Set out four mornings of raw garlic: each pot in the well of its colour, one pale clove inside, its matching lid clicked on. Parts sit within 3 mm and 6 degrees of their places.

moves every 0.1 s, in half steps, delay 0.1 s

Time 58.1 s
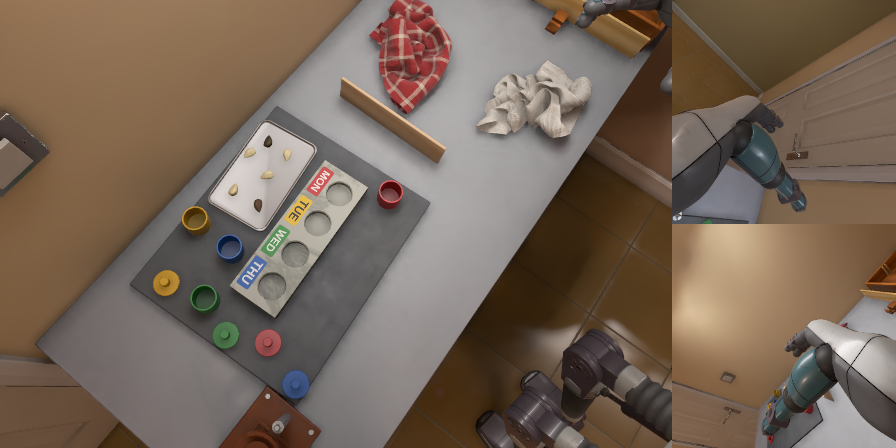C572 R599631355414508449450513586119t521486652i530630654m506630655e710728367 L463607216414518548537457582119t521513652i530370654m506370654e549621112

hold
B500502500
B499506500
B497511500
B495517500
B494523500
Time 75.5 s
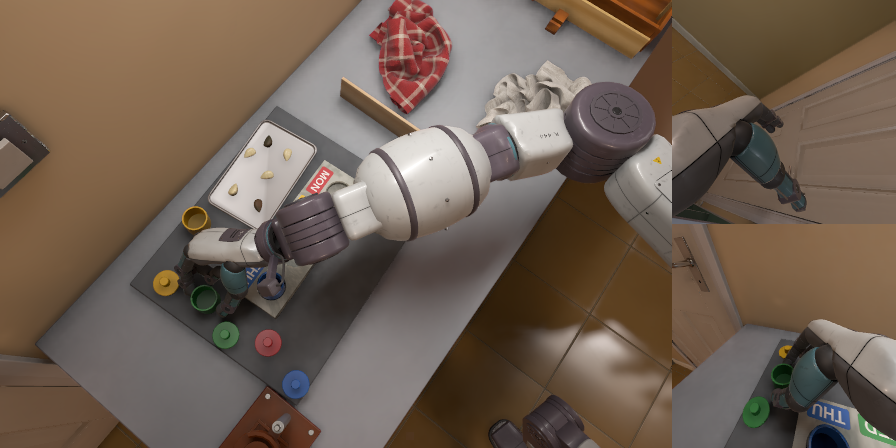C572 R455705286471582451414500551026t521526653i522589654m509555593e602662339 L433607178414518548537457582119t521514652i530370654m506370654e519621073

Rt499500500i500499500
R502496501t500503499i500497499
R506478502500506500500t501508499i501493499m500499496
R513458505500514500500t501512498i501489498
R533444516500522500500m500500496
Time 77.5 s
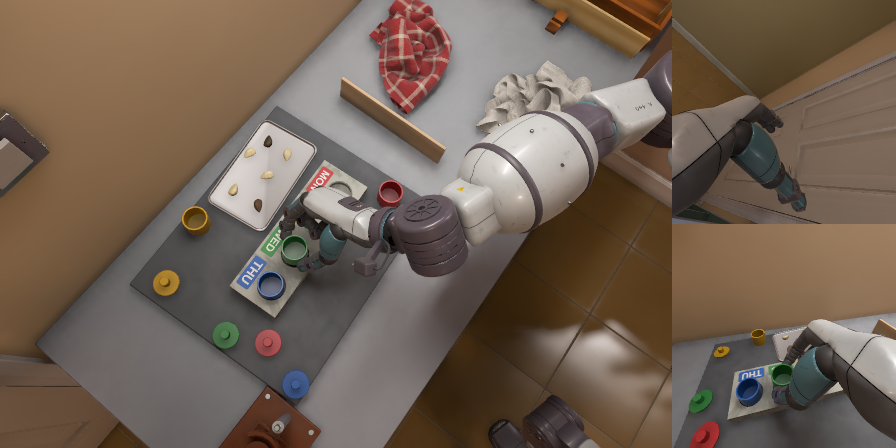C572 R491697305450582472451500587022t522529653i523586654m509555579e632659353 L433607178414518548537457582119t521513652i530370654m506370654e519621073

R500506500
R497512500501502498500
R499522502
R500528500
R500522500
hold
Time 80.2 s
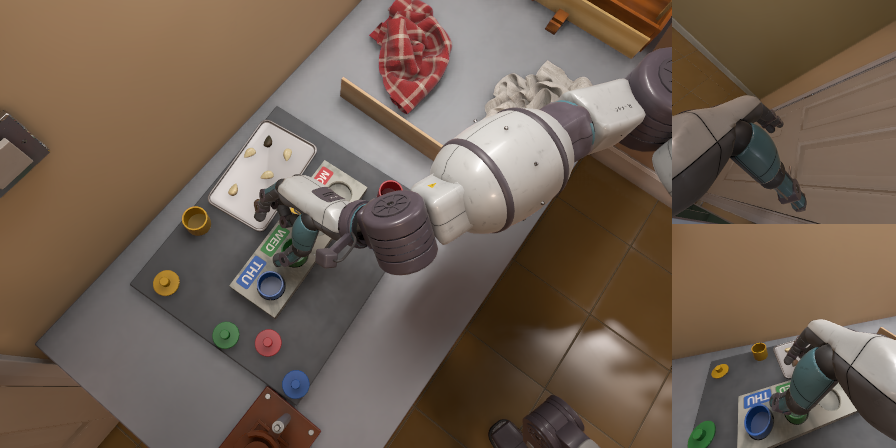C572 R479693309448582477460500592038t521518653i521598655m508555592e621656349 L433607178414518548537457582119t521514652i530370654m506370654e519621073

R408506532502516504500e423502462
R410508531500516503500e427504460
R417512529502514501500e432508460
R436516521502512501500e446508465
R459520514502508501500e463506476
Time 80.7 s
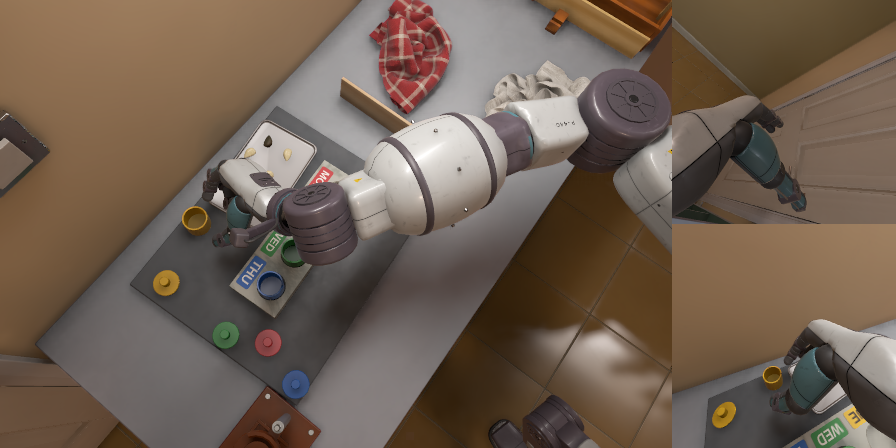C572 R456694318445582484472501596038t521518653i521598655m508554593e601656340 L433607178414518548537457582119t521513652i530370654m506370654e519621073

R482512506e483506489
hold
hold
hold
R491518498t500502500i500497500
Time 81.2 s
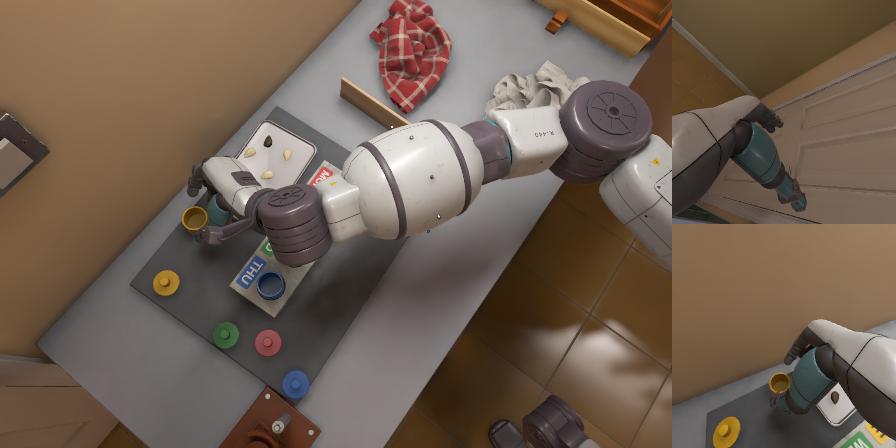C572 R451696319445582486475500597038t521518653i521598655m508554593e597658337 L433607178414518548537457582119t521513652i530370654m506370654e519621073

R484534498499502502500t500505500i500495500
R487544497i500495500
R494536501t500504500i500495500e498516496
R500522500t500504500i501494500
Rt500504500i501494500
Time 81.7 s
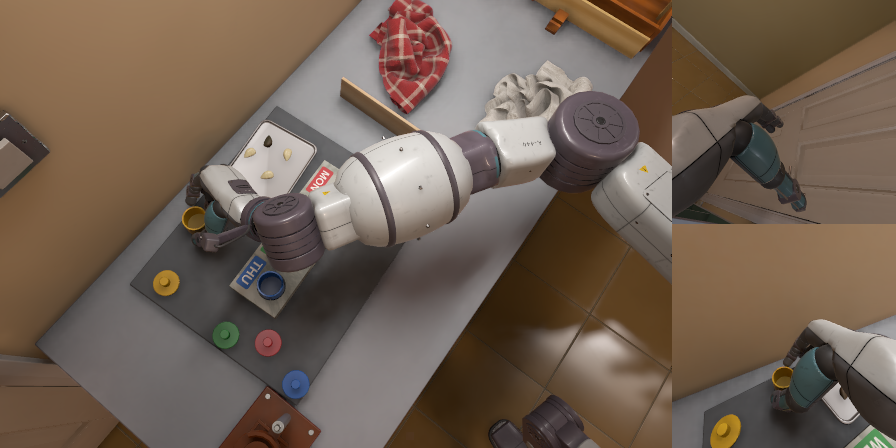C572 R448704319444582486476500597031t521523653i522593655m508554593e595662335 L433607178414518548537457582119t521513652i530370654m506370654e519621073

Rt500504500i500494500
Rt500504500i500494500
Rt501500500i500499500
Rt501504499i501496499m500500499
R503498500t501509498i501491498m500500496
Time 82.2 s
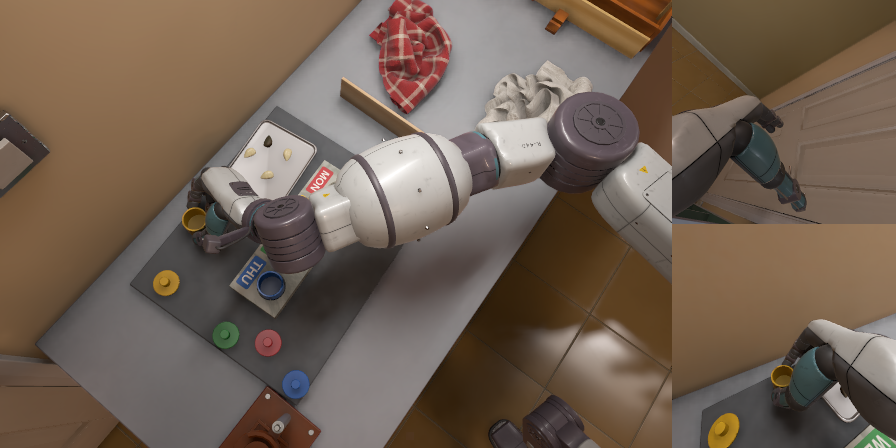C572 R448705319444582486476500597025t521526653i522587655m508554593e595662335 L433607178414518548537457582119t521513652i530370654m506370654e519621073

R517484501500498500500t500512498i501488498
R537470501500494500500m500500496
R567464502500492500500t501512498i502488497m500500496e564482542
R591470500500492500500m500500496e585482551
R606474501500490500500m500500496e592484552
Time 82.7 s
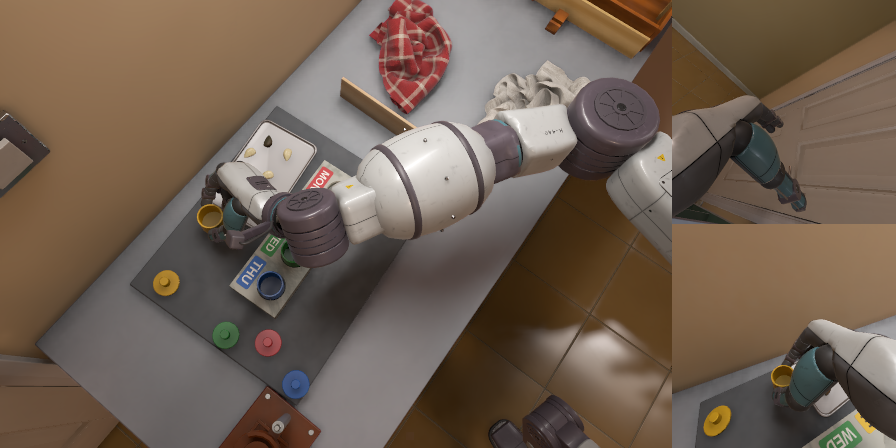C572 R458699319444581484473500596022t521527653i523585655m508555587e602660340 L433607178414518549538457582119t521513652i530370654m506370654e520621073

R608476501500490500500e597488548
R607478500498490499500m501500496e601490543
R606480501498490499500e600490538
R607486500498488499500m500500496e605492534
R604494500498488499500e600496528
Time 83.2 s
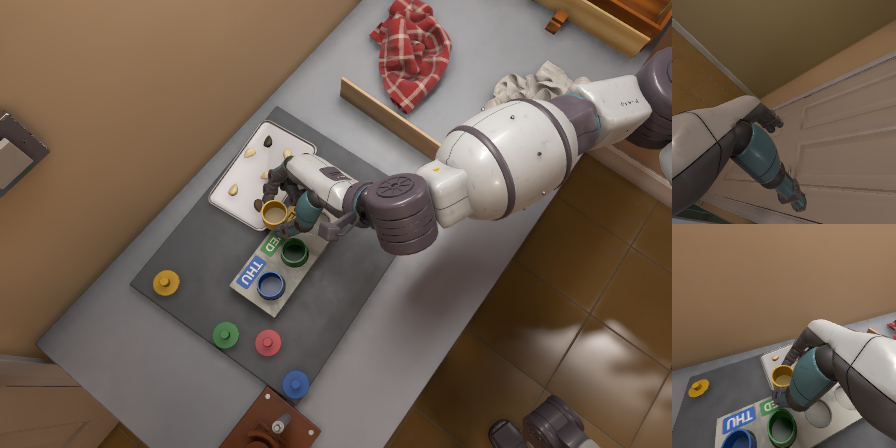C572 R485694319445581481465499594022t521527653i523585654m509555581e627657351 L433607178414518549538457582119t521513652i530370654m506370654e520621073

R578510500498490499500
R550528501
R521526499
hold
hold
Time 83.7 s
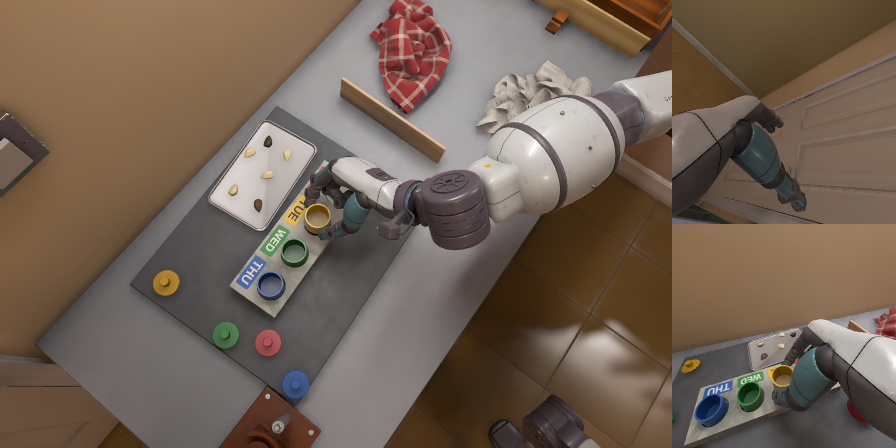C572 R500697319446581477460499592022t521527653i523585654m509555579e644659356 L433607178414518549537457582119t521513652i530370654m506370654e519621073

hold
R500504503500496497500
R501510506
R501516506
R500520503
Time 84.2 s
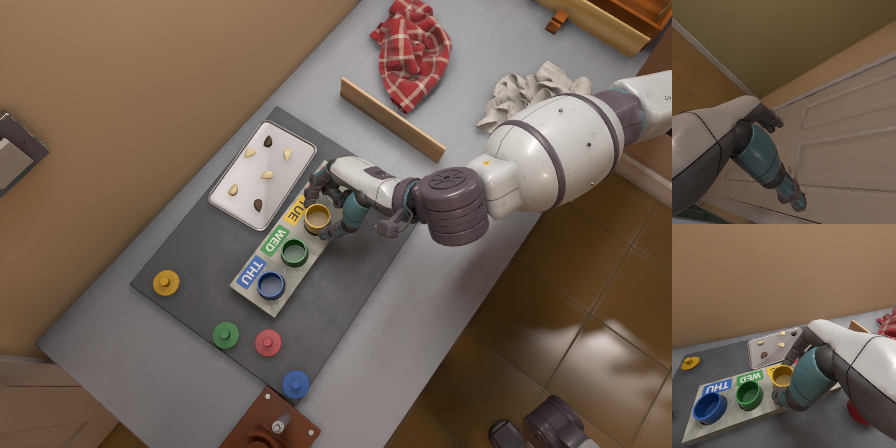C572 R500698319448582476458500591022t521527653i523585654m509555579e644659356 L433607178414518548537457582119t521513652i530370654m506370654e519621073

R500520500
R500520500e503508500
hold
R500504500
hold
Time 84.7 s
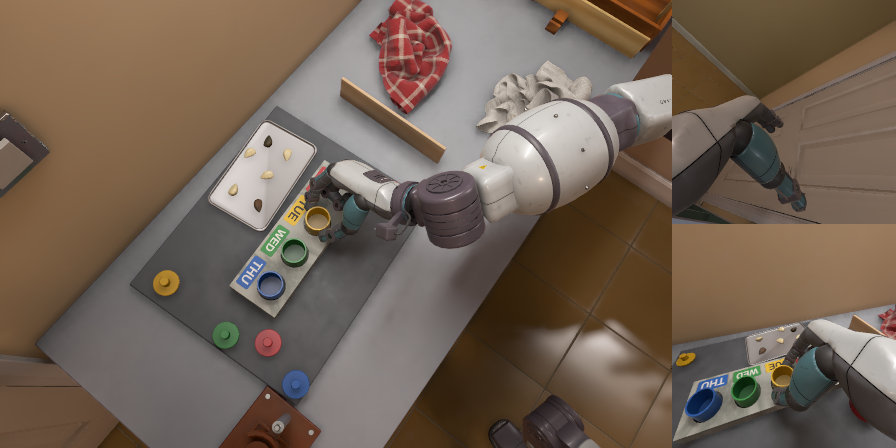C572 R500702320448582476458500591022t522527653i523585654m509555579e645661356 L433607178414518548537457582119t521513652i530370654m506370654e519621073

hold
Rt501511498i501490498m500501500
R498500499t500505499i500495499
Rt499500500i500501500m500499500
Rt500499500m500499500
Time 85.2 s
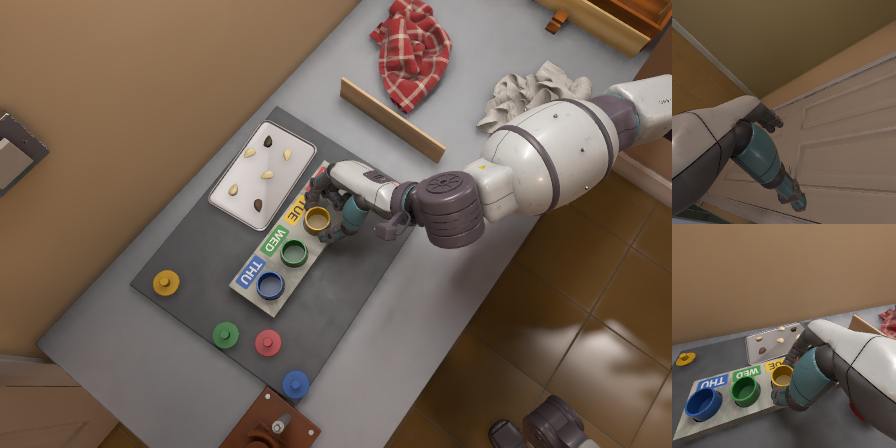C572 R500702319448582476458500591023t522527653i522586655m509555579e645661356 L433607178414518548537457582119t521513652i530370654m506370654e519621073

Rt500499500
Rt500499500i500500499
Rt500498500i500501500
Rt500494500i499507500m500500502
Rt499489500i499511500m500500507
Ri499509500m500500510
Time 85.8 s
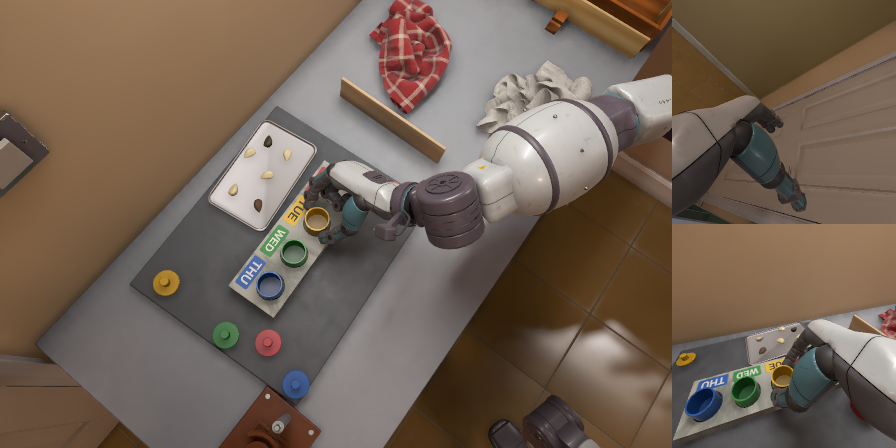C572 R500702319448582476459500591028t522524653i522589654m509554579e645661356 L433607178414518548537457582119t521513652i530370654m506370654e519621073

Rt499496500i499506500m500499509
R503496502t500501500m500500506
R517486508500504500500m500500504
R534476514501508498500t500502500m500501502
R558474523500514497500i500499500e547478509
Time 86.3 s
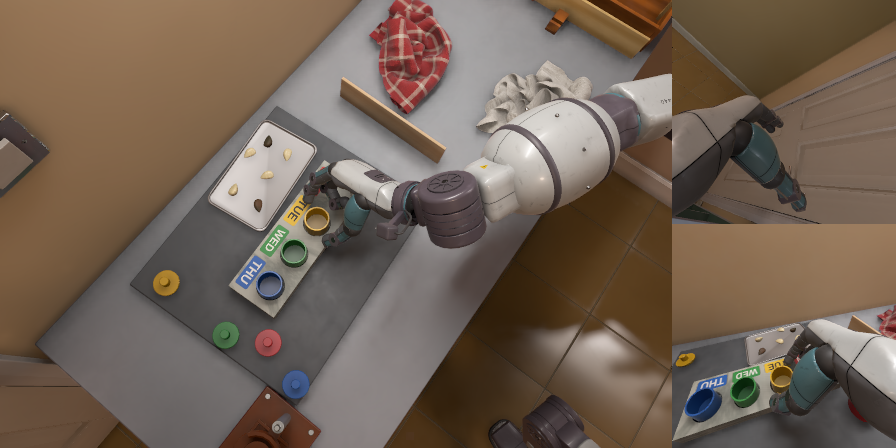C572 R501701320448582477459500591039t521517653i521599654m509554592e646661356 L433607178414518548537457582119t521513652i530370654m506370654e519621073

R578478530501516496500e558476507
R588482534501518496500e571480507
R588486534501518496500i500499500e570486504
R587490535501518496500e570488502
R581496533501518496500e564490499
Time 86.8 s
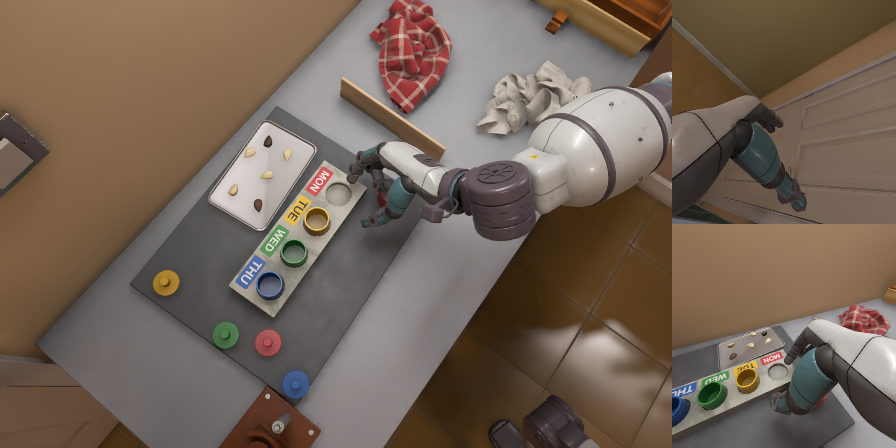C572 R520696328447583485473500596038t521518653i521598654m509554592e661656358 L433607178414518549538457582119t521513652i530370654m506370654e520621073

R563502527501514496500
R540510516501508496500
R519510508501504498500
hold
R500500500
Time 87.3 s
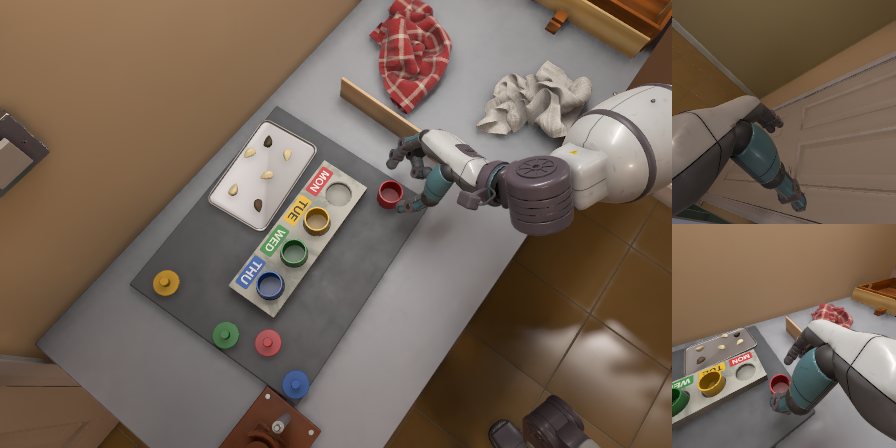C572 R534696334447584491483500599038t521518653i521598654m509554592e673656357 L433607178414518549537457582119t521513652i530370654m506370654e520621073

hold
R498504499t500502500i500498500
R491522498t500505500i500495500
R485538496498502499500
R490544497t500504500i500495500e486520499
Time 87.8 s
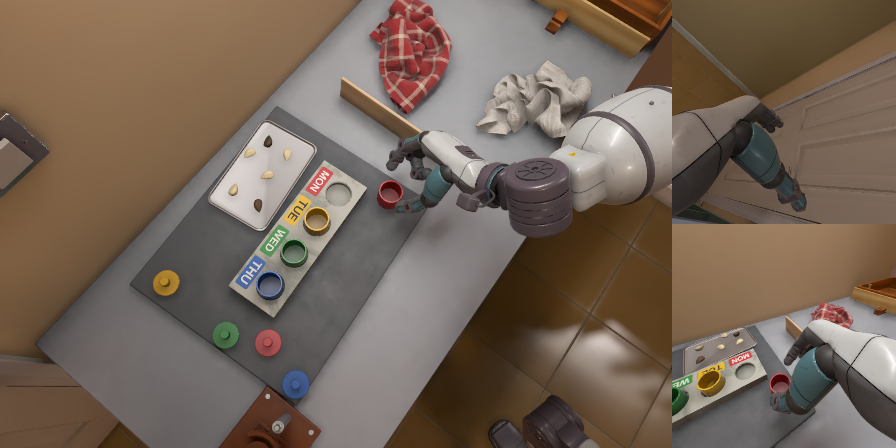C572 R534698333447584491483500599035t521520653i521596654m509554592e672657357 L433607178414518548537457582119t521514652i530370654m506370654e519621073

R496538499t500503500i500495500e491510498
R502522501t500503500i500495500e497506498
Rt500504500i500495500
Rt500504500i500495500
Rt500504500i500495500
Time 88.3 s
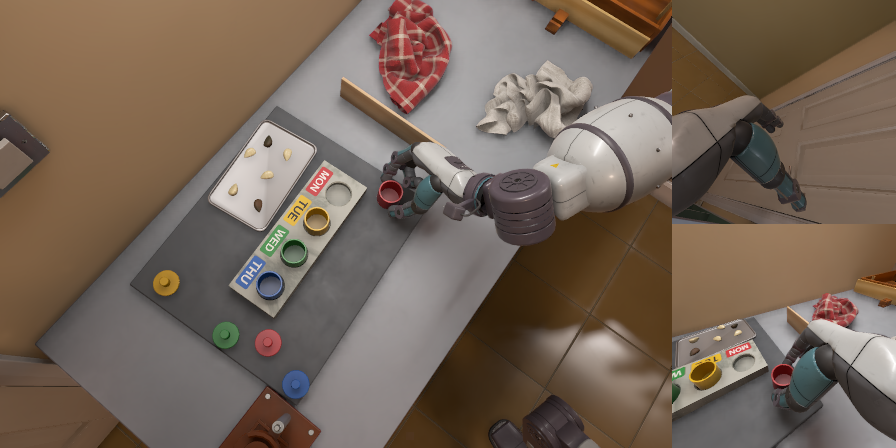C572 R532705333448585491484501599026t521526653i522588655m509554592e670660357 L433607178414518548537457582119t521514652i530370654m506370654e519621073

Rt500501500i500499500
Rt501505499i501495499m500500499
R498494499t501509498i501491498m500499496
R496476499500496500500t501511498i501489498
R484458500500492500500t501512498i502488497m500500496
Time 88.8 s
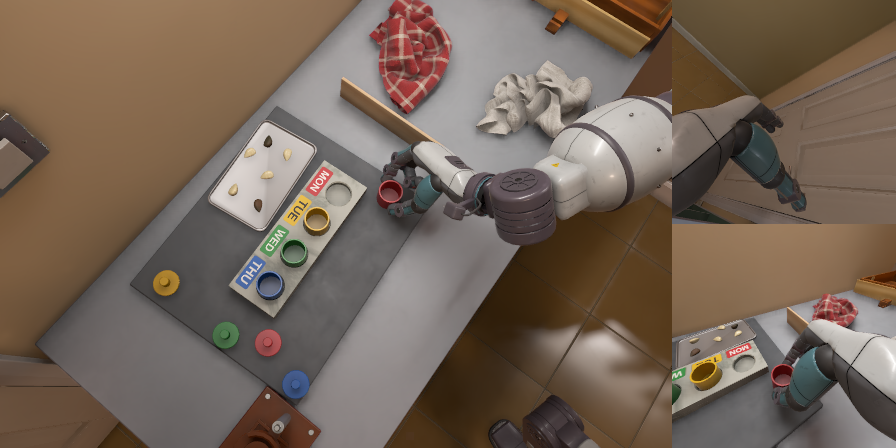C572 R532704333447585491484501599022t521528653i522586655m509554590e670660357 L433607178414518548537457582119t521514652i530370654m506370654e519621073

R458448502500488500500m500500496
R430456501500486500500m500500496e448474502
R410476501500484500500i501489498m500500496e433482501
R412500502500484500500e431496497
R430514501500488500500m500500496e448508498
